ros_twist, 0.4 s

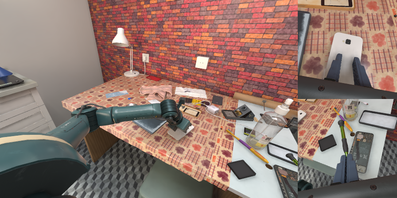R 450 -222 124, 59 39 -71, 55 -84 -1, 1. L 569 175 25, 58 -14 -80, -26 -97 -2, 24. Base. Head 35 30. Camera 101 51 455, 71 49 -50, 57 -82 0

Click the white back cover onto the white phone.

right_twist: {linear: {x: 0.000, y: 0.000, z: 0.000}, angular: {x: 0.00, y: 0.00, z: 0.00}}
right_gripper: {position: 0.000}
left_twist: {linear: {x: -0.001, y: 0.000, z: 0.048}, angular: {x: 0.00, y: 0.00, z: 0.00}}
left_gripper: {position: 0.024}
cmd_vel: {linear: {x: 0.000, y: 0.000}, angular: {z: 0.000}}
head: {pan: 0.00, tilt: 0.00}
